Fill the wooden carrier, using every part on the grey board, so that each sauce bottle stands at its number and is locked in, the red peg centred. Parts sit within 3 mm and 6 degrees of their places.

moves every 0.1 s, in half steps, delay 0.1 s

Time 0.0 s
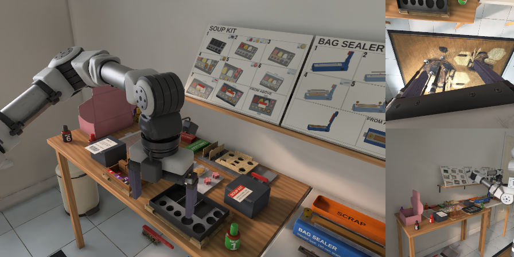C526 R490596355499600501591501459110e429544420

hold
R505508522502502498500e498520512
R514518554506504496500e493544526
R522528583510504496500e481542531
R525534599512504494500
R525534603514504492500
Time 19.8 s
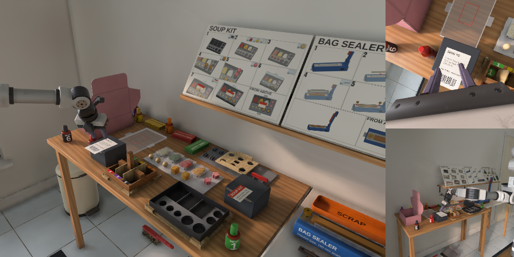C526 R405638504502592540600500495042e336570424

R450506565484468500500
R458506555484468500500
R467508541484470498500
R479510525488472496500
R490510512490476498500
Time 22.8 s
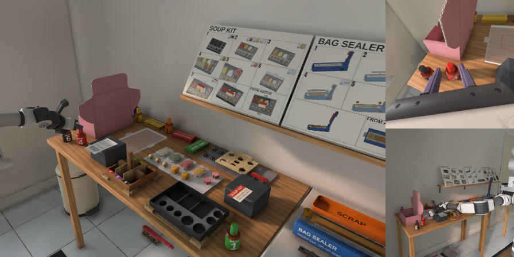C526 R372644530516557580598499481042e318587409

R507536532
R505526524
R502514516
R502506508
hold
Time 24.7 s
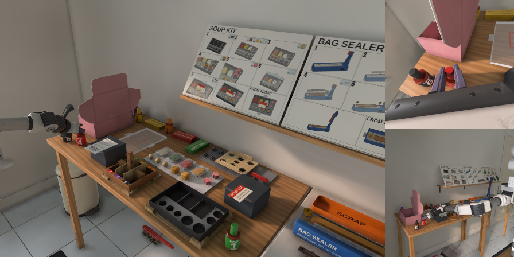C526 R373647532516557580598500481019e319588410

R522436441500516500500
R534430437498522502500
R542430435498526502500e481416467
R550436435498526500500
R558444434500528500500
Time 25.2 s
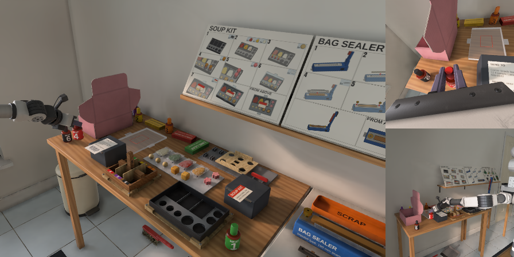C526 R382629515530558575593500463019e312569401

R568456432500528500500
R576472432500526500500
R582486436500524500500
R586496438500522500500
R588506440500522500500
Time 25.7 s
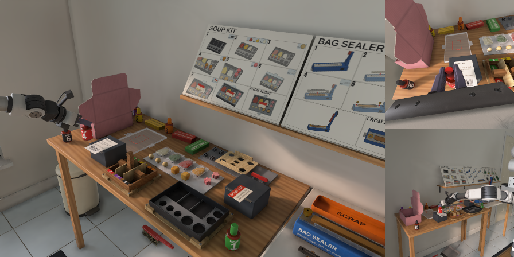C526 R402623497547558567582500443019e313560398

R586512442500522500500
R584516442500522500500
R584518440500522498500
R580520440500526498500
R574524440500530498500
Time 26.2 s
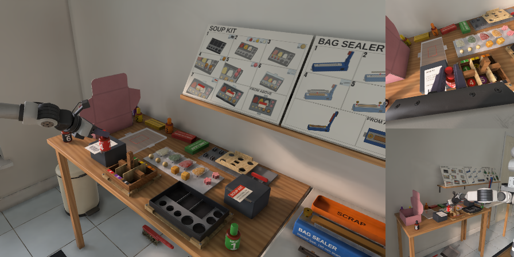C526 R425627482560558555568500426019e316566404

R553536451500526500500
R533540467500518500500
R514528484500510500500
hold
R500500500
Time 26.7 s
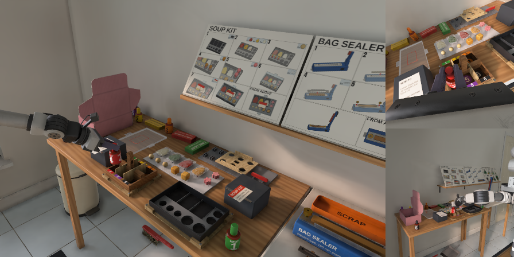C526 R433634474568557546556500417019e318568408

hold
R500500500
R500504500
R500512500
R500528500
R500542500
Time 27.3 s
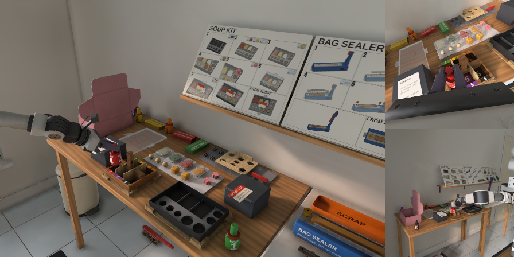C526 R433636474568558546556500417019e318572409

R498548500
R498546500
R498534500
R500520500
R500508500
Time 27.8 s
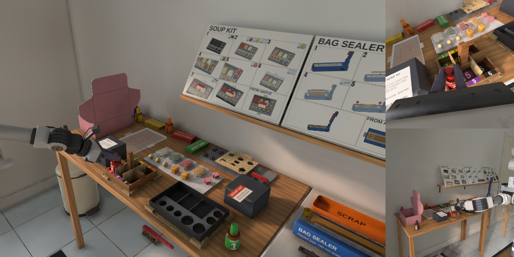C526 R433647474568557546556500417019e317582409

R500504500500500500511
hold
hold
hold
hold
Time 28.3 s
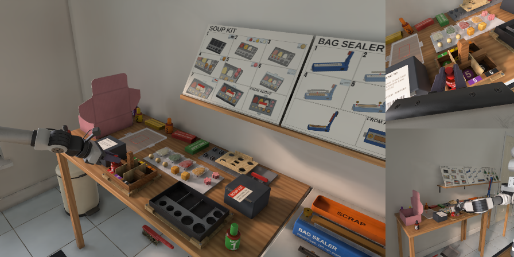C526 R433648474568557546556500417023e317583409

hold
hold
hold
R500474500
R504444498
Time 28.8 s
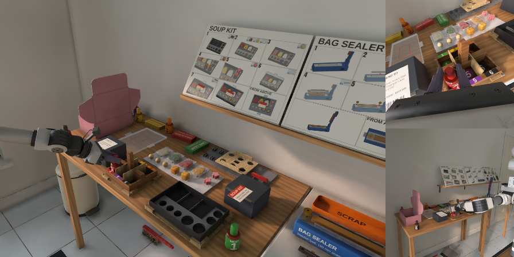C526 R433647474568558546556500417030e317581409

R518424489500500502500
R535422475498500504500
R557438462496500506500
R573460450494500508500
R582478444492500510500
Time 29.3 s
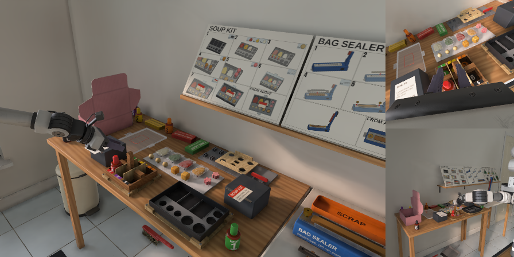C526 R442629468566561545556500417030e323568414

R584488442494498510511
R586494440494496510500
R584500440492494510500
R580504436492494510500
R578508434492492510500
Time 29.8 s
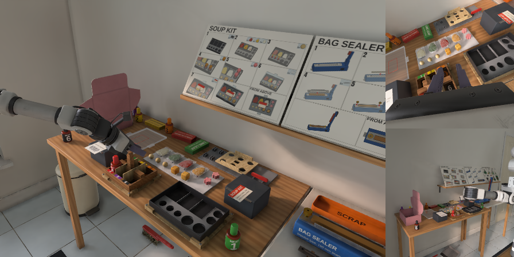C526 R465627452558570542559500419040e345568429

R578510434492490510500
R578514434492488510500e621508541
R576516432492488510500e627510532
R574516432492490510500e623506522
R574516430492492510500e624508512
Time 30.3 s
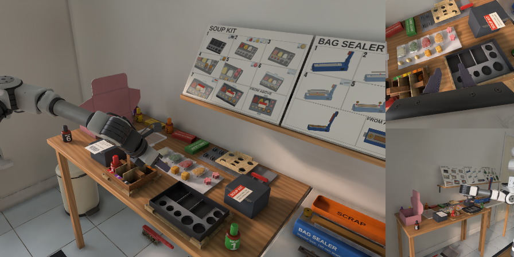C526 R486630434547578542567500426041e378569439

R574516430494492508500
R574516430494492506500
R574514430494494506500
R574512430494496506500
R574512430494496506500
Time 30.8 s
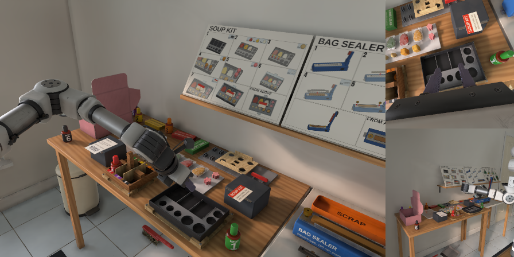C526 R506634415539583540572500431041e410571437

R574514428494498506500e599518467
R574514428494498506500e595520461
R574514428494498506500e591516455
R572516430492498506500e585516450
R562520442490496506500e571522454
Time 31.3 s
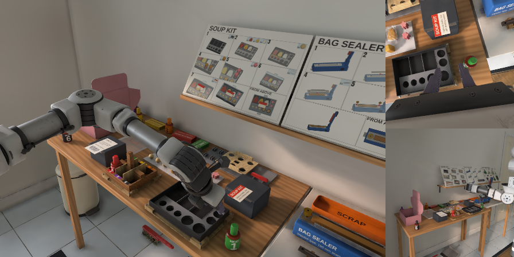C526 R527639396532587536574501433041e436576425

R545520455490494508500
R523514475
hold
hold
hold
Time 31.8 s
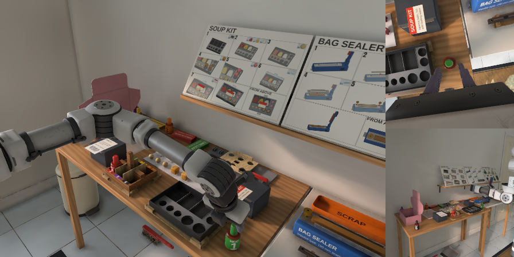C526 R534642388527590533576500435041e444578420

R504508506
R508520512
R512534516
R514540516
R510534512
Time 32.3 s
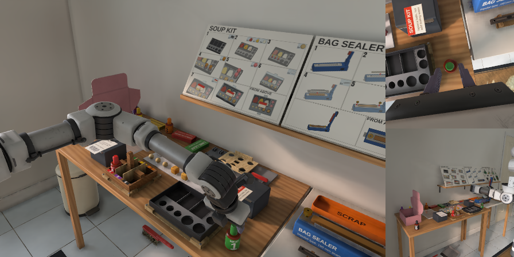C526 R536647391528590532576500435041e444581420

R506520506
R504508502
hold
hold
R498500500498500500460
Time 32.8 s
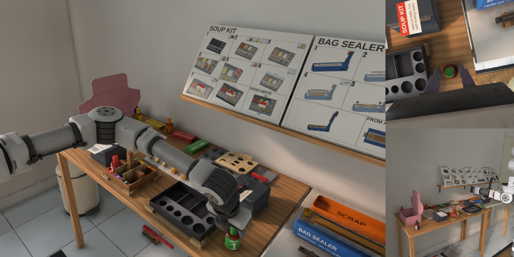C526 R538651392528590533576500435041e445583419

R498500500498500500460
R500500500500500500460
R502500500500500500465
hold
R500500500
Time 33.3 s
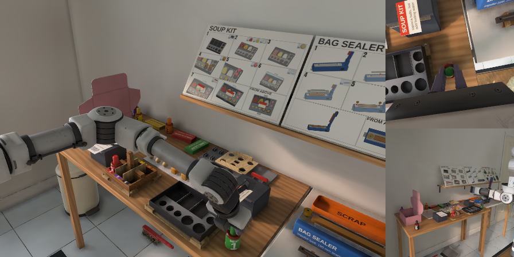C526 R537651392528591532576500435019e445583419

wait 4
R500482500
R496464500
R484450502500502500500
R468446503500504502500
R458446507500504502500
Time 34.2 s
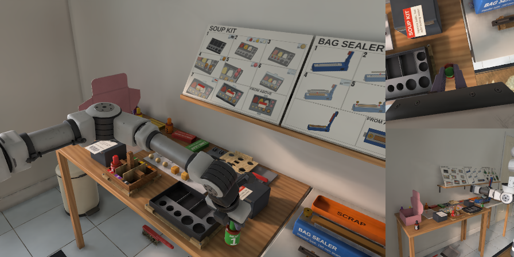C526 R535643392528591531575500434019e441578422

R456448509500504500500e463476525
R462456511
R472468511
R486482508502500500500
hold
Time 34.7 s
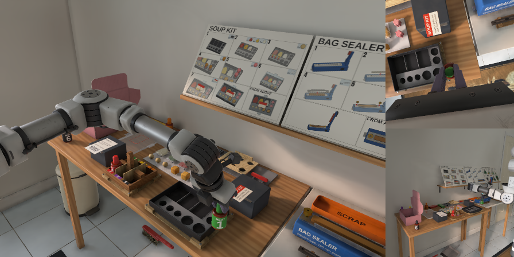C526 R525632395529591531574500432019e434572427

hold
hold
R500500500
B504503501
B510509504
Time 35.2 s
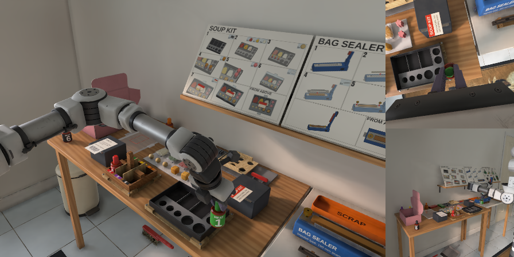C526 R525631395529590532574500432019e433572427

B517517507
B523524509
B529529511
B533533513
B537537515
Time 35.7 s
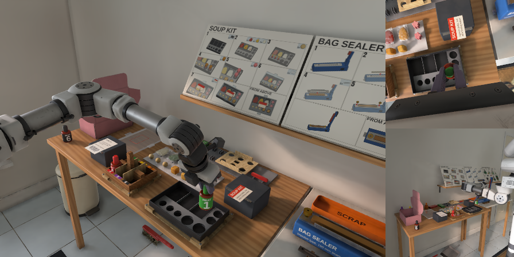C526 R515632419527590533576500435019e422572447

B540539516
B541541516
B541541516
B540540516
B537537515
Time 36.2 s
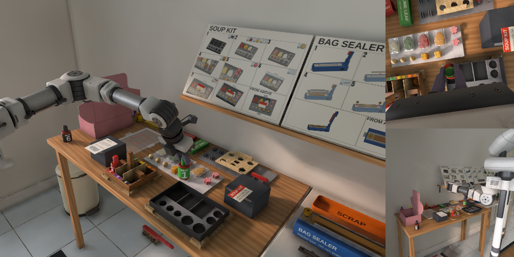C526 R495632457525591534580500440019e401572479

B534534513
B530530511
B525524510
B518518508
B511511505
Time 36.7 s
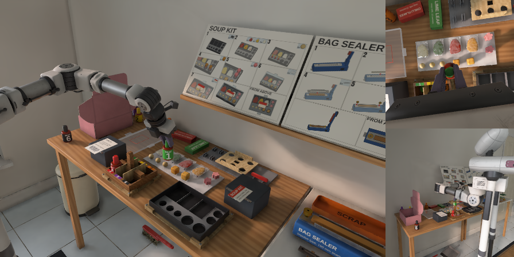C526 R481632482524591535582500443019e385572501

B505505502
hold
hold
hold
hold
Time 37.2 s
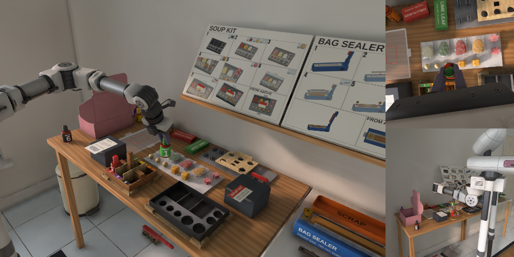C526 R480632484524590535583500444019e384572502

R468504503500496500500
R434506504500492500500
R410508505500490500500
R398510505500488500500
R394506507498488502500e413498522
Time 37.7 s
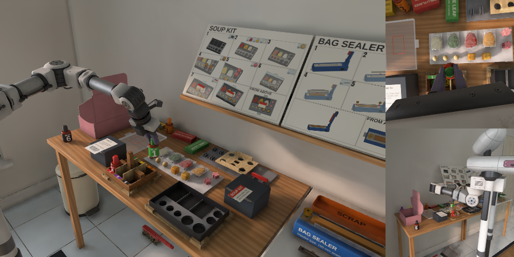C526 R462633485522590537586500450019e370571507

R396502507498488502500e418504516
R414508506500490502500e430506512
R436514502500492502500e450504507
R466512501e476500501
R490504500500498500500
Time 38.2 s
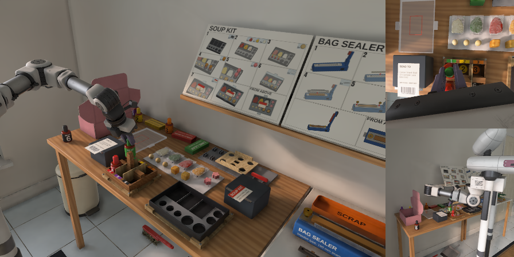C526 R442635486518591538590500456019e354572510

hold
hold
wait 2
R500502504
R500508506
R500524504
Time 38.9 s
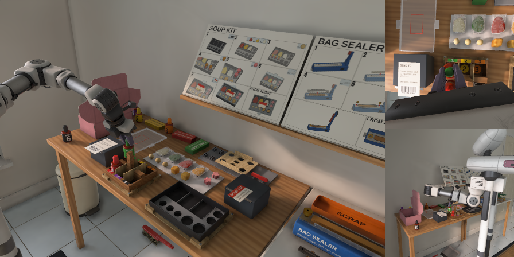C526 R442636487518591538590500457019e354572510

R500540500
R500548498
R500548498
R498534500
R500518500
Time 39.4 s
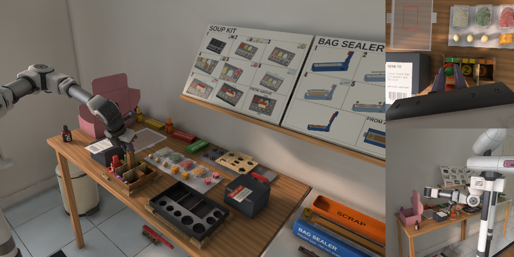C526 R442647487518591538590500457019e355577510

R500508500
R500504500500500500511
hold
hold
hold
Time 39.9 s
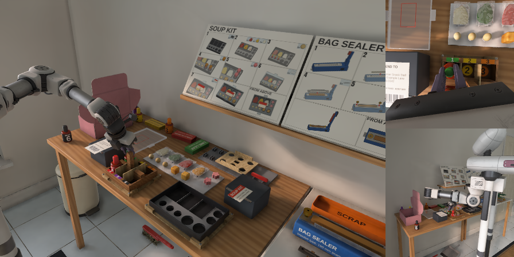C526 R442649487518591538590500457026e355578510

hold
hold
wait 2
R500474500
R502448506e492478500
R515442534502500498500e492476498
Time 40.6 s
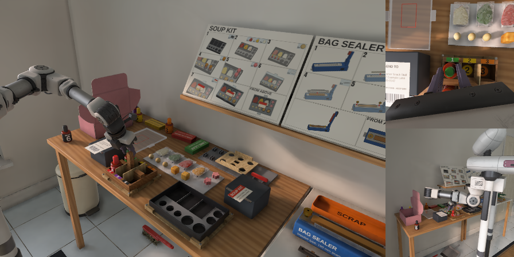C526 R442645487518591538590500457030e354575510

R532452569506500496500e494480498
R541470589508500496500
R541486597508500496511
R541496601508500496500
R541502601508500494500
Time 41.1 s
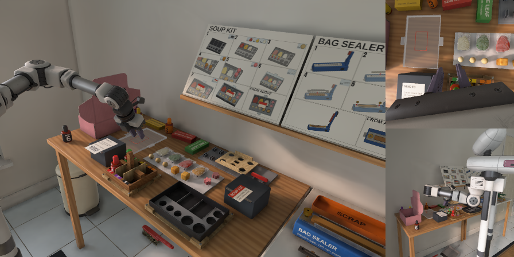C526 R451636507521588543590500457030e354572510

R539508601508500494500
R537510601508500496500
R537510601508500496500e522520499
R537510599508500496500
R537510601506500496500
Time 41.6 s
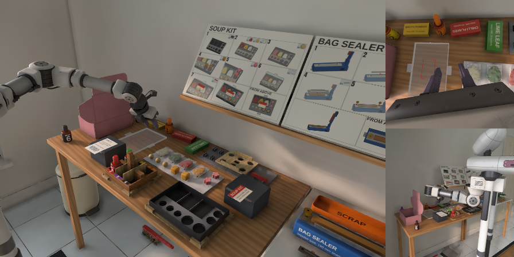C526 R461638535523584549590500457041e359576510

R537506601
R537508601504500498500
R537508597
R532514583
R524518565
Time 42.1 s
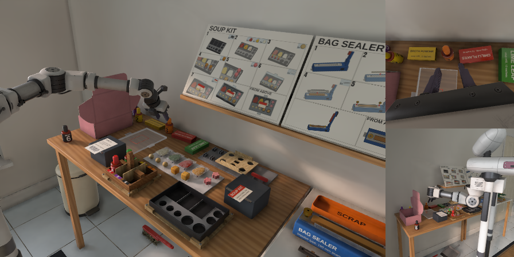C526 R471640562524582551590500457041e371581507

R513514534
R506506510
hold
hold
hold
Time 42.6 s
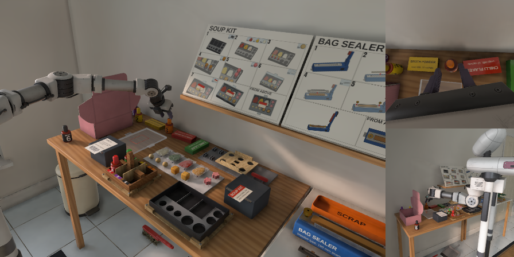C526 R473642568524582552590500457041e375582506

hold
hold
R500500498
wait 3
R504510506
R508522514
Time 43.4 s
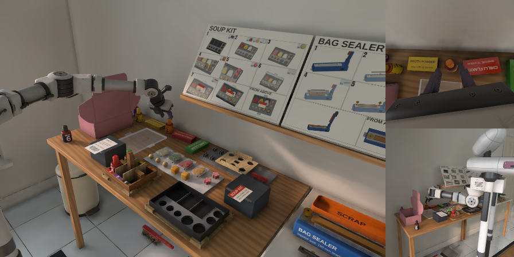C526 R473643568524582552590500457041e375583506

R511534520
R513538524
R509532518
R506518512
R502508504
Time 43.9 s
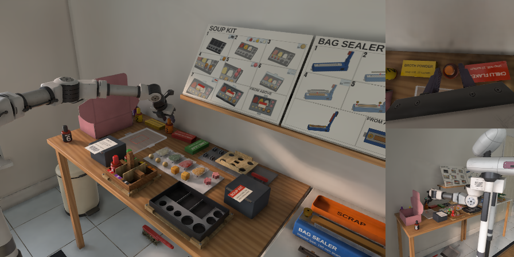C526 R476651573524582551590500457041e381588504

hold
R498500502500500498460
R500500502500500498460
R500500500500500500460
hold
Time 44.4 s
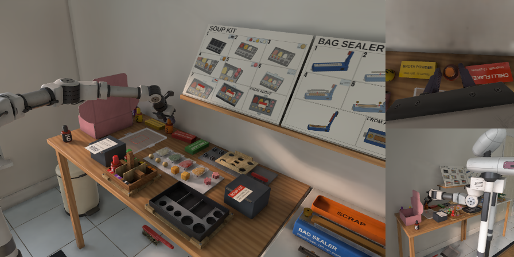C526 R476651574525582552590500457041e381588504

R500500500500500500465
R500500500
hold
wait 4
R500482500
R498464496
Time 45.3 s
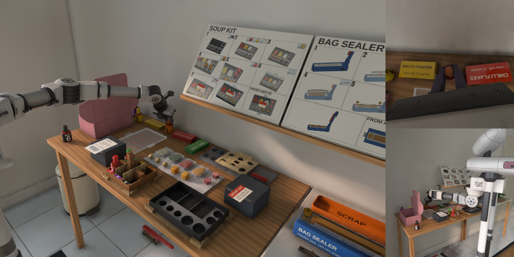C526 R476651573525582551590500457019e381588504

R489446474
R477440447
R468448425502502500500
R467466409
R471480401500504500500
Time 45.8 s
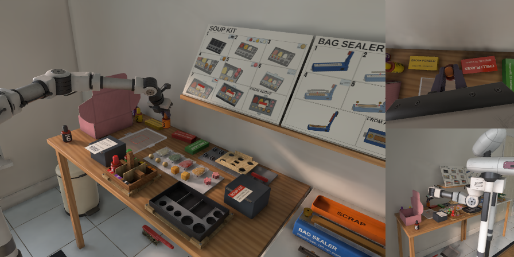C526 R471638561526581552590500456019e367577508

R479486399498506502500e456484507
R485490396498508502500e474486503
R491492394500510500500e480486501
R493494394500512500500
R497492394498512502500
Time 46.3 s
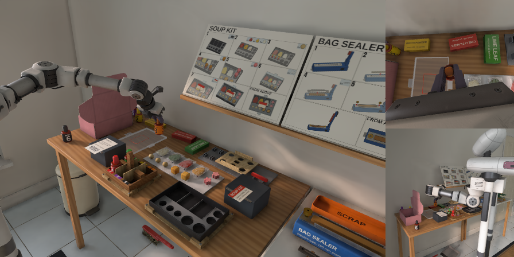C526 R466634533529581551587500450019e359572509

R497496394498510502500
R495496392498510500500
R493494394500510500500
R491494396500508502500e520496497
R491496396498506502500
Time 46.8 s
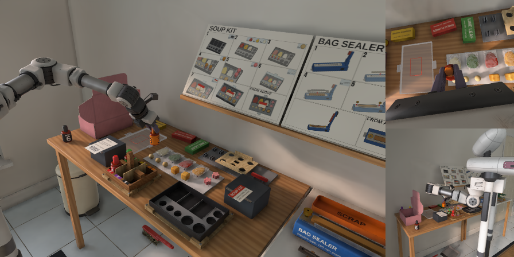C526 R465632505534582547581500442019e362569508

R489496396498506500500
R487498396500506500500
R487502400500506500500
R490512414500508500500
R492520436500508500500
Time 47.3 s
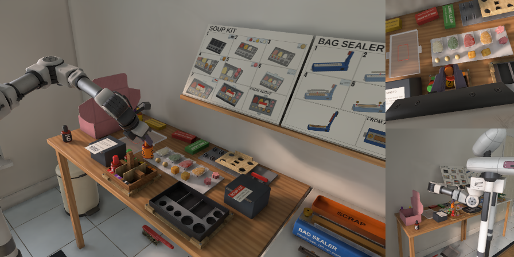C526 R462632477536582545578500437019e372568506

R495516466
R498506488
hold
hold
R500504500
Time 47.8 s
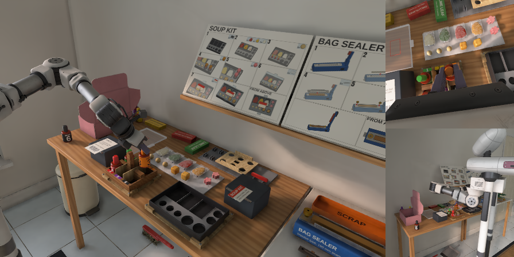C526 R461635471538582544576500435019e374569506

R500510500e500514502
R500526500
R500542502
R500550502
R500546500
